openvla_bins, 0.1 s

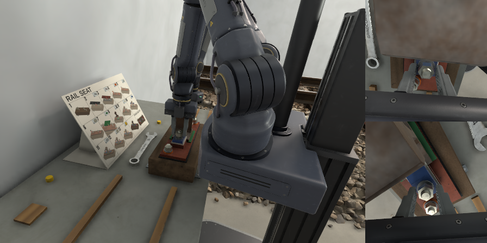R 23 -24 953, -8 90 42, -75 -33 57, 33. L -13 40 807, -8 91 41, 98 15 -14, 32. Base. Camera 514, 8 -91 -42

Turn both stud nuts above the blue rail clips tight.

128 127 128 130 106 118 88 128 128 128 131 97 114 0 128 128 128
